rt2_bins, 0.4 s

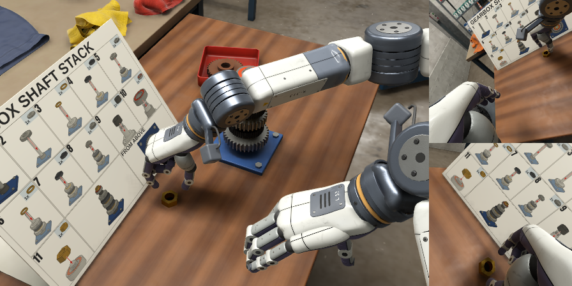R 774 -90 784, -1 0 -100, 100 8 -1, 26, tips 15 18 124, 15 75 125, 6 44 75, -10 40 67, -21 39 60. L 543 121 929, 0 0 -100, -100 0 0, 96, tips 15 12 123, 21 -106 124, 4 -106 125, -13 -107 122, -28 -104 102. Base. Camera 600 469 1435, 11 -72 -69, -99 -16 0

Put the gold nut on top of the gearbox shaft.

0 129 130 125 128 127 129 186 128 128 128 128 128 128 128 128 128 128 128 128 128 128 128 128 128 128 128 128 128 0 128 128 128 128 128 128 128 128 128 128 128 128 128 128 128 128 128 128
